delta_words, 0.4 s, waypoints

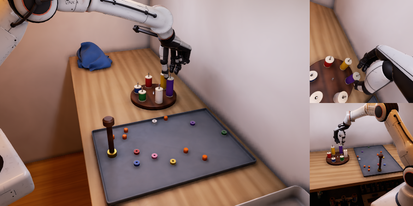R 73 459 998, 0 100 0, 55 0 84, 44, tips 21 34 177, 34 99 178, 8 99 178, -14 59 92, -30 56 83. Base. Camera 603, 0 53 85, 100 -1 0

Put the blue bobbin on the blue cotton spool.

R up 29 tipaway 0 open 1t500500500i500499500m500500500r500499502l501500502 B500500500
